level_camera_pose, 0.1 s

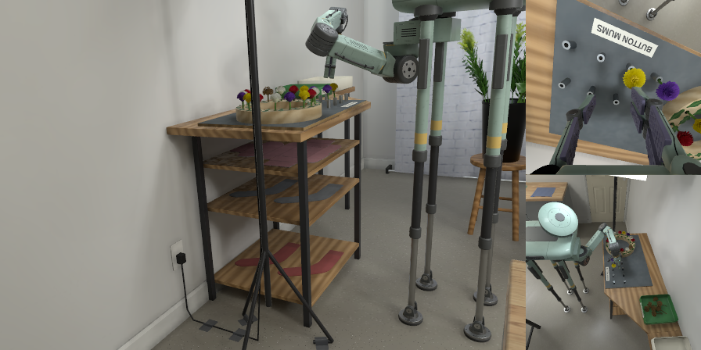R 290 131 2013, -15 99 3, -17 1 -99, 56. Base. Camera 1130, -2 28 96, 100 6 0
R572533753485599503483501401056 B500500500

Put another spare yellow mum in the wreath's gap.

R575533744489599502486500401056
